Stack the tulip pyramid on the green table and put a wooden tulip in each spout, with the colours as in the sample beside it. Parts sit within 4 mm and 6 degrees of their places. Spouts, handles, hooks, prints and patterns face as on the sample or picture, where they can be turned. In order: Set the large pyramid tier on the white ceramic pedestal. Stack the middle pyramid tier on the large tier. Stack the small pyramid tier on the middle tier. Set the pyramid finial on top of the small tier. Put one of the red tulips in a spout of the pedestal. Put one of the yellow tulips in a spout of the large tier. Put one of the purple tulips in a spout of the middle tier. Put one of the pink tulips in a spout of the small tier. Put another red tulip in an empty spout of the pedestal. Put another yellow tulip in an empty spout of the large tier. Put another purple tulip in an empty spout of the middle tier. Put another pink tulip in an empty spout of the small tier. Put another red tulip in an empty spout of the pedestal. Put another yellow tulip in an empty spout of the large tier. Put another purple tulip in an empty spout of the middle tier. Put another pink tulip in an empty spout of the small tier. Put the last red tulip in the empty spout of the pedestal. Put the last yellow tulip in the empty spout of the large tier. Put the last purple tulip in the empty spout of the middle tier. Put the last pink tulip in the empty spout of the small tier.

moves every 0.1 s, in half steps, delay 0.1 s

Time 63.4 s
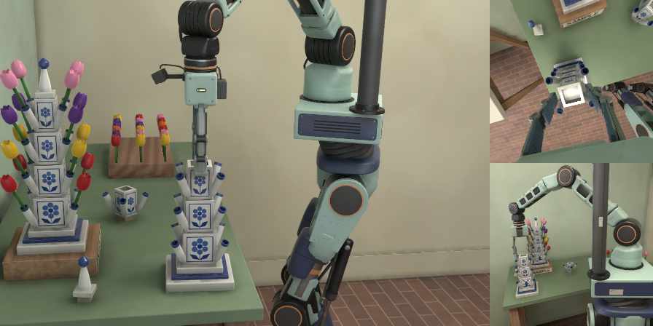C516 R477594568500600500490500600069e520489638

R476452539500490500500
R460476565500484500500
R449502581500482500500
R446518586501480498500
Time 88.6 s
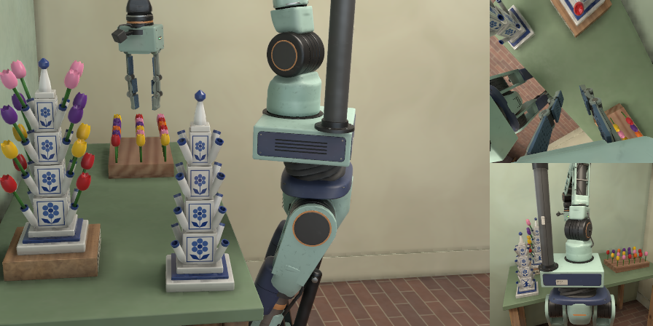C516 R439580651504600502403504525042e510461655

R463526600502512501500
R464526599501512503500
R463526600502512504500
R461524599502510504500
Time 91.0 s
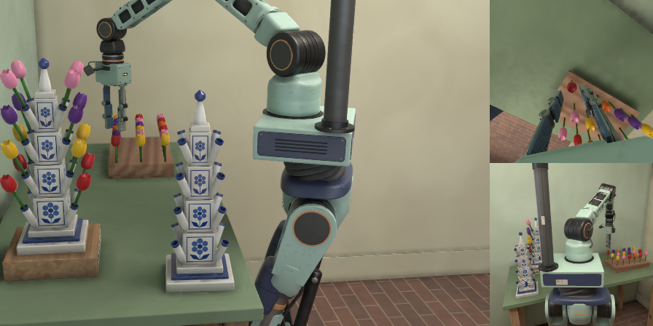C516 R406616737501600500419501558042e475505701

R497552501
R500544500501500503500
R501530498
R500514500
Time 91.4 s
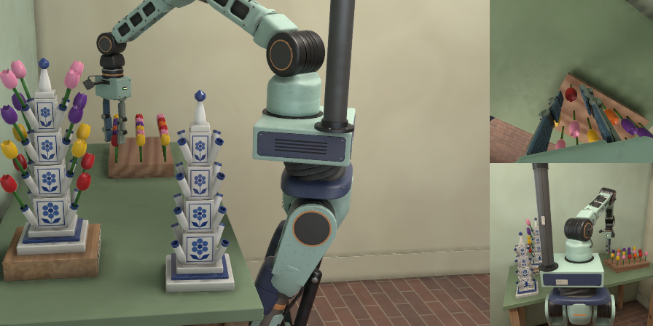C516 R406627737500600500419500558042e473511703

R500504500
hold
R500500500500500500460
R500500500500500500460
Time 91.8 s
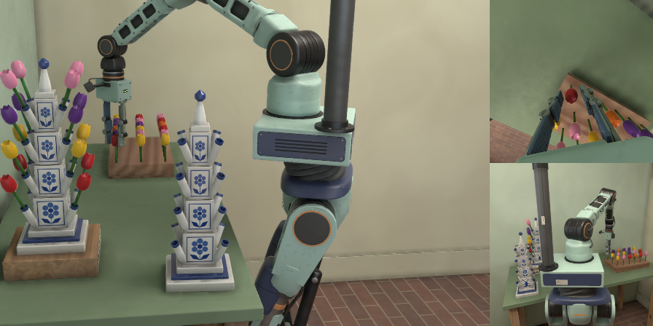C516 R406628737500600500419500558042e472511703

R500502500500500500460
hold
hold
hold
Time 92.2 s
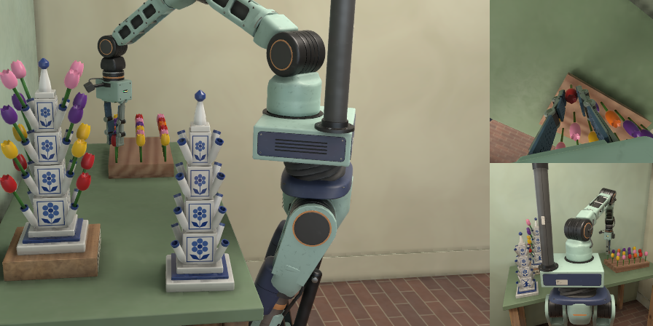C516 R406628737500600500419500558025e472512703

hold
hold
hold
hold
R500482500
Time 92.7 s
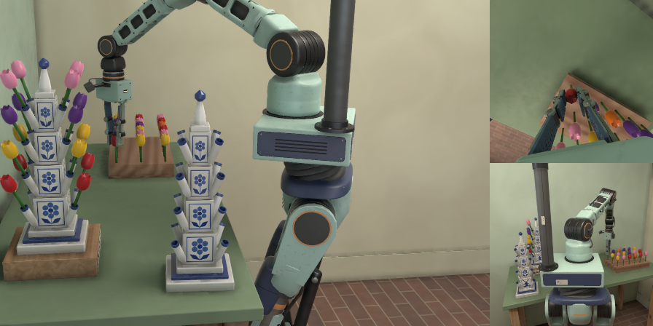C516 R406628737500600500419500558024e472512703

R500460500
R499434497
R502418494
R507418476501500498500
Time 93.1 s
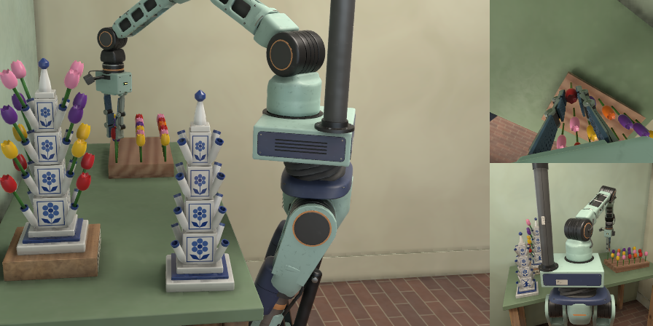C516 R406620737499600500419500558024e474507702

R514432451502500497500e523442470
R521452427503500495500
R526468409503502495500
R529478398503502495500
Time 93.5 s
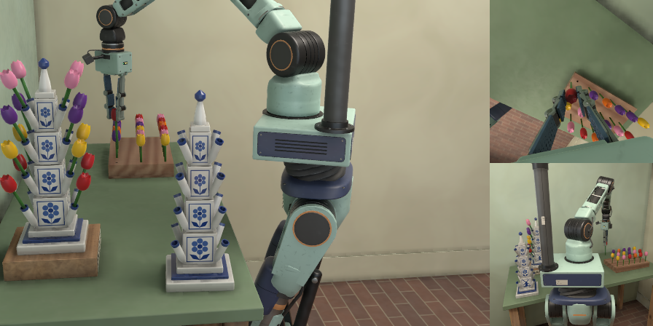C516 R409605727501600502419499558024e479494695

R530486397505500493500
R529492398505500493500
R527494400505502496500
R530494397503502495500
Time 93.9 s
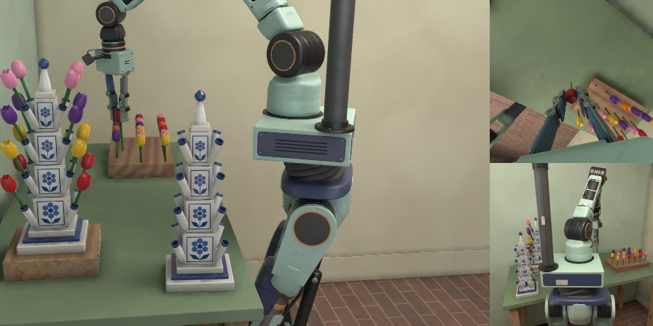C516 R415602705504600506419500559024e482482682

R530494397503502495500
R529496398505500493500
R530496397505500493500
R530496397505502496500
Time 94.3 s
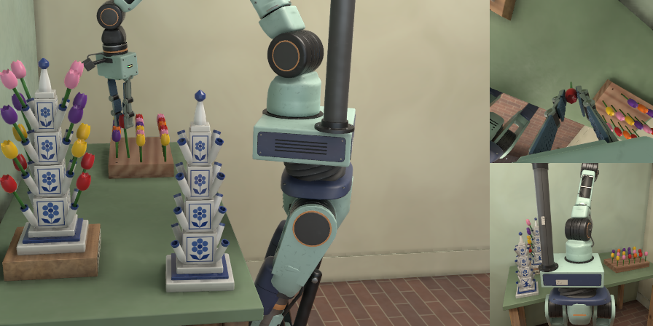C516 R421601686507599510420499560024e484476670

R530496397505502496500
R530496397503500495500
R528496396503500495500
R529496398505502496500
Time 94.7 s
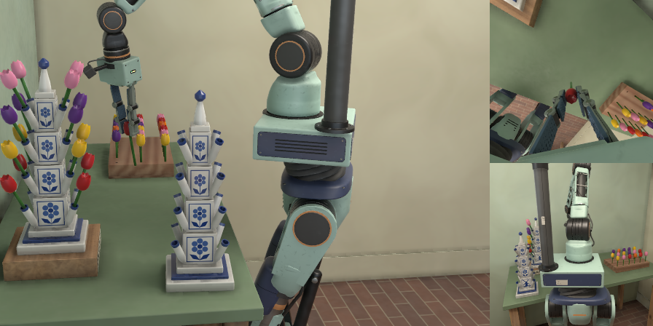C516 R427600663510599514420499560024e485472658

R529496398506502495500
R528496396505502493500
R529496398503502495500
R529496398503500495500
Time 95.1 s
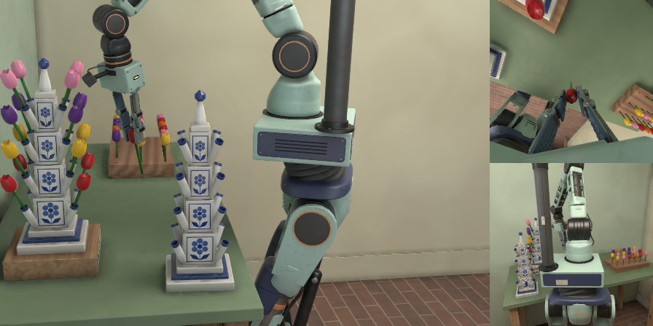C516 R434599637514597519421499561024e485471648

R527496397505500496500
R525498396505502496500
R524498398505502496500
R525498396503500495500
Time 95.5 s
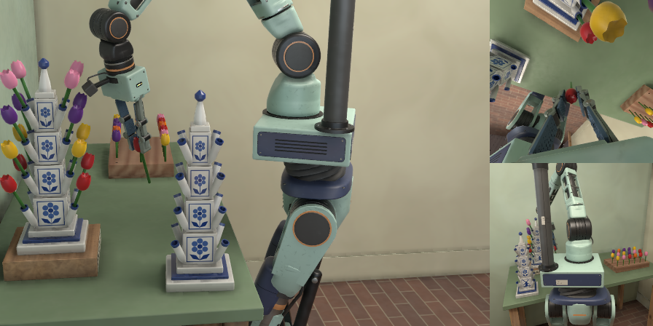C516 R440598615517596523421499562024e482473638

R523498397503500495500
R522498394506502495500
R519498394506502495500e470538445
R516498395503500495500
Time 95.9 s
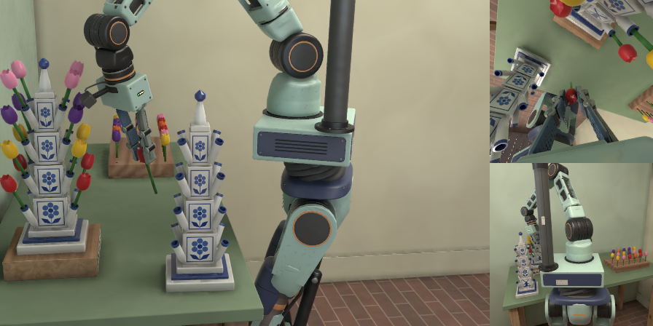C516 R446597592520594527422499562025e477479626

R515496396503500495500
R514498395505502496500
R513500393506502495500
R513502393505502493500
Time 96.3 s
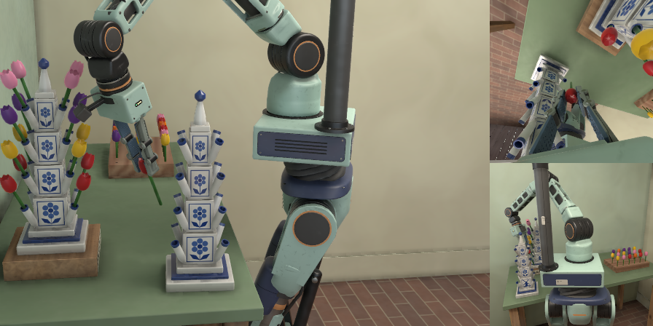C516 R449597569524592531422499563025e472489612

R515508396503502495500
R518522413505500496500
R521536434505500496500
R518540466
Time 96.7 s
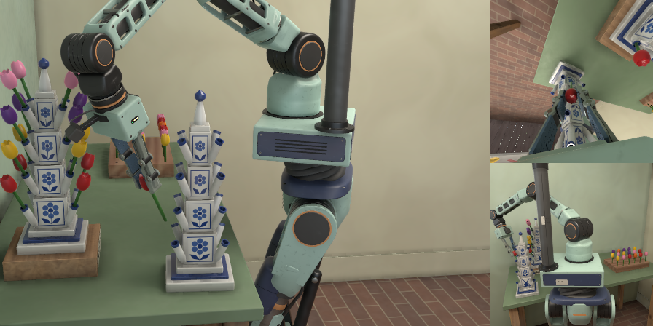C516 R453599547528589535423500563025e471505595

R513534492
R508516503498500499500
R502506501
hold
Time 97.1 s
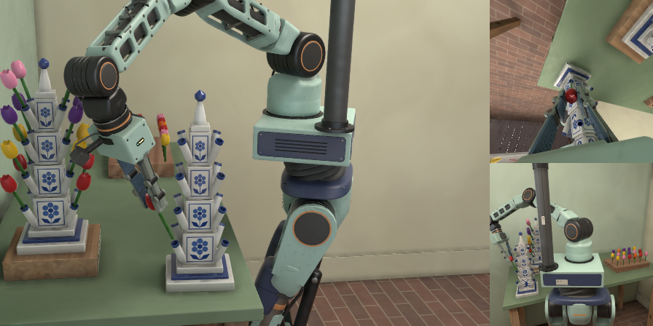C516 R456605543529588536423500564025e471510590

hold
R502508504
R504516508501500503500
R508520510
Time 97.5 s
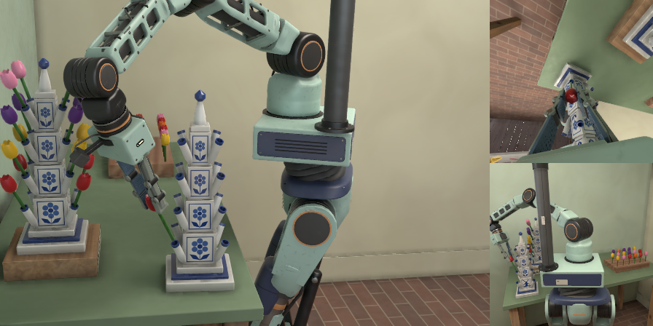C516 R456606543530588536423500564025e470511590

R509520508
R508526510
R509530511
R509530511
